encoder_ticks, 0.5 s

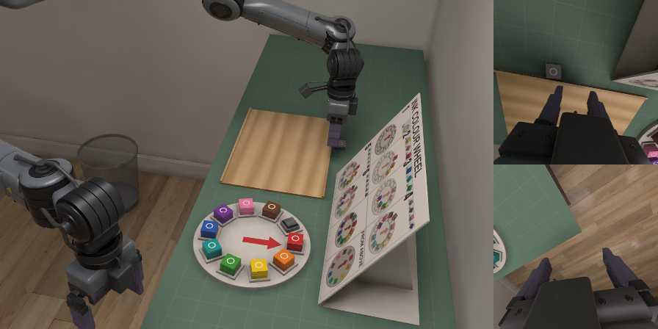R joints -14 -1 3 112 -1 -98 -2, 349 -259 957, 0 0 -100, 0 -100 0, 94. L joints 7 31 12 62 -66 -59 67, 393 499 867, 0 0 -100, 35 -94 0, 46. Torso joints 642. Base. Camera 790 -589 1641, -41 68 -61, 85 53 2
1886,2039,2077,3321,2039,938,2027,94,2125,2398,2180,2753,1293,1381,2806,46,642,0,0,2048

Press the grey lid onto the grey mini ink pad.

1886,2039,2077,3321,2039,938,2027,94,2178,2439,2172,2615,1369,1431,2726,46,642,0,0,2048
